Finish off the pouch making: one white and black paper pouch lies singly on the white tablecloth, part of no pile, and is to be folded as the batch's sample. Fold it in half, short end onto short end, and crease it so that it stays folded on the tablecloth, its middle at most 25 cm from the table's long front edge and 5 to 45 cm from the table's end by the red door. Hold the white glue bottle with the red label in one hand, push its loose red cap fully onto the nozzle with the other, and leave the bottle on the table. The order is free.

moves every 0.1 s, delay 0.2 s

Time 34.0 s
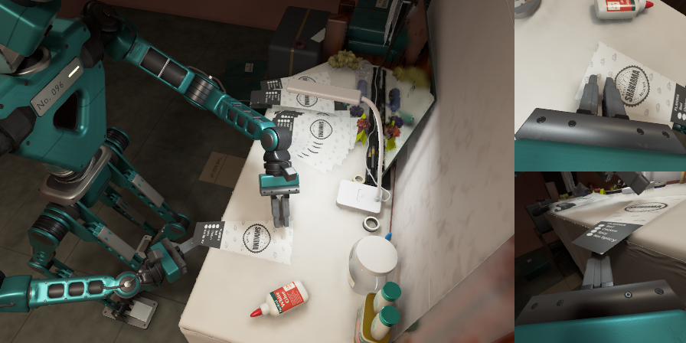C552 R465717363578509562562500421000e354688316 L516703363506571430400499490013e459670454

R500499500 L503509501
R501492499 L500505500
R504483498500499500500 L500505501
R507476497
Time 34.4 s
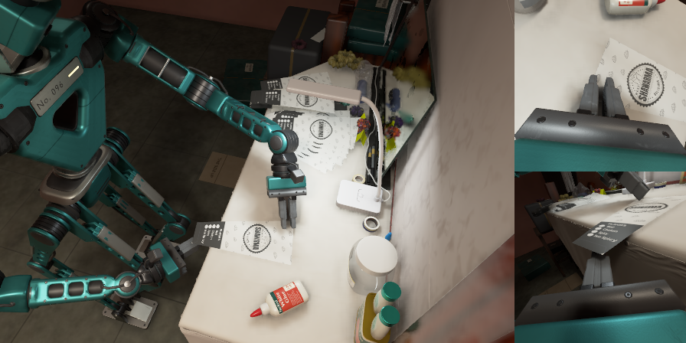C552 R465717363578509562562500421000e354688316 L519707364507571429400500490013e460669451

R509472497499499501500
R511470498498499502500
R513470497498500502500
R515472498498500502500
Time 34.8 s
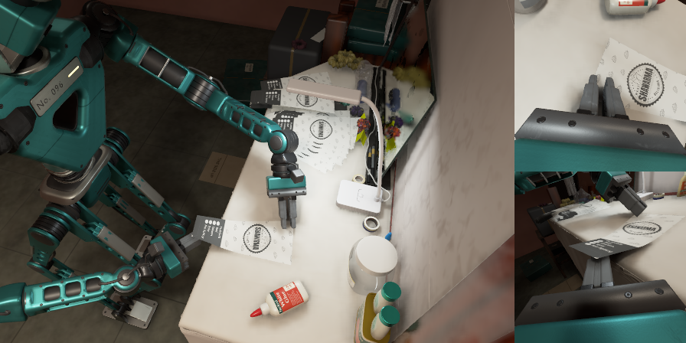C552 R468706362577510563563500422000e356684308 L519707364507570429400500490013e460669451

R517473498498499503500
R519477498497499504500
R519481497497499504500
R520484497497499504500
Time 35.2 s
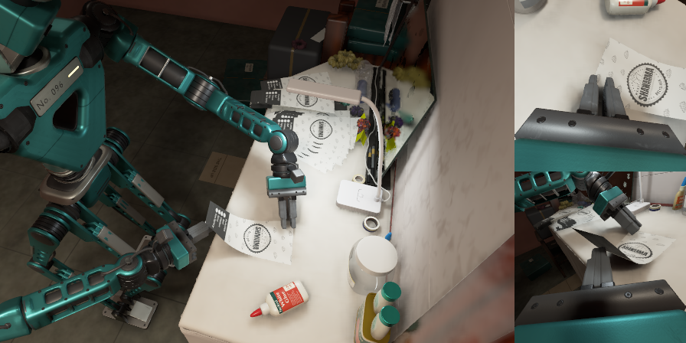C552 R475693361576515563564500423000e368673293 L519707364507570429400500490013e460669451

R521486497496499505500
R523487496495499505500
R525488495495498506500
R528489496495497507500
